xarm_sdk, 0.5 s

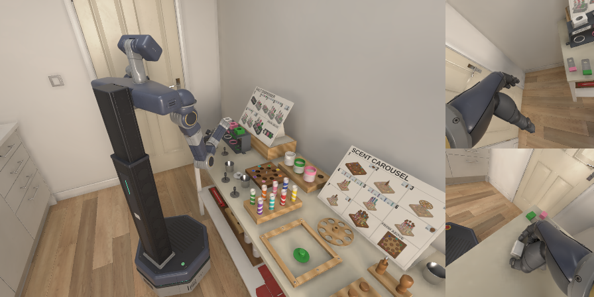R 405 -35 17, -21 4 -98, 16 99 0, 29, tips 15 16 124, 15 77 125, 6 43 75, -9 40 66, -21 39 59. L 352 369 325, 0 0 -100, -100 0 0, 96, tips 15 12 123, 21 -106 124, 4 -106 125, -13 -107 122, -28 -104 102. Base. Camera -565 -930 803, 68 53 -51, 60 -80 -4
right.set_servo_cartesian([404.7, -34.8, 16.6, 179.9, -12.1, 170.5])
right.set_gripper_position(258)
right.move_thumb(15.3, 16.3, 124.4)
right.move_index(15.3, 77.5, 125.3)
right.move_middle(6.2, 43.5, 74.5)
right.move_ring(-9.5, 40.0, 66.0)
right.move_little(-20.9, 39.4, 59.5)
left.set_servo_cartesian([351.9, 368.6, 325.0, 179.9, -0.1, -90.0])
left.set_gripper_position(850)
left.move_thumb(15.0, 12.0, 123.1)
left.move_index(21.1, -105.7, 124.2)
left.move_middle(4.0, -106.2, 125.3)
left.move_ring(-12.6, -106.9, 121.5)
left.move_little(-28.2, -104.4, 102.2)
base.move(0.0, 0.0, 0.0)

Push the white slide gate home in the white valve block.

right.set_servo_cartesian([404.6, -35.2, 16.4, 179.9, -12.1, 170.5])
right.set_gripper_position(175)
right.move_thumb(15.4, 22.9, 124.4)
right.move_index(15.3, 70.1, 125.3)
right.move_middle(6.3, 43.5, 74.6)
right.move_ring(-9.5, 39.9, 66.0)
right.move_little(-21.2, 39.4, 58.9)
left.set_servo_cartesian([351.8, 368.7, 325.0, 179.8, -0.1, -90.0])
base.move(0.0, -0.1, 0.0)
